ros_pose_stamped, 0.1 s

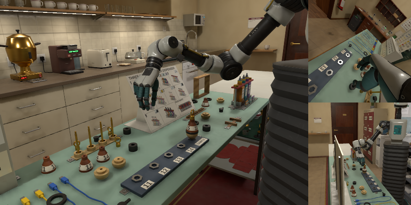R 503 -330 203, 3 3 -100, 78 63 4, 39, tips 15 20 125, 24 74 126, 6 74 126, -10 40 66, -22 39 60. Base. Camera 786 431 459, -35 -89 -29, -93 38 -3
pose: {position: {x: 0.5035, y: -0.3304, z: 0.2032}, orientation: {x: 0.432, y: 0.902, z: 0.018, w: 0.008}}
gripper: {position: 0.0388}
thumb: {thumb_x: 0.0152, thumb_y: 0.0202, thumb_z: 0.1248}
index: {index_x: 0.0237, index_y: 0.0740, index_z: 0.1255}
middle: {middle_x: 0.0062, middle_y: 0.0740, middle_z: 0.1258}
ring: {ring_x: -0.0100, ring_y: 0.0399, ring_z: 0.0658}
little: {little_x: -0.0216, little_y: 0.0388, little_z: 0.0595}
base: {forward: 0.0000, left: 0.0000, turn_left: 0.000}

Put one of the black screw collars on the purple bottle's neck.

pose: {position: {x: 0.5254, y: -0.3505, z: 0.1694}, orientation: {x: 0.471, y: 0.882, z: 0.014, w: 0.008}}
gripper: {position: 0.0520}
thumb: {thumb_x: 0.0152, thumb_y: 0.0130, thumb_z: 0.1247}
index: {index_x: 0.0237, index_y: 0.0807, index_z: 0.1254}
middle: {middle_x: 0.0062, middle_y: 0.0799, middle_z: 0.1258}
ring: {ring_x: -0.0100, ring_y: 0.0400, ring_z: 0.0659}
little: {little_x: -0.0209, little_y: 0.0387, little_z: 0.0592}
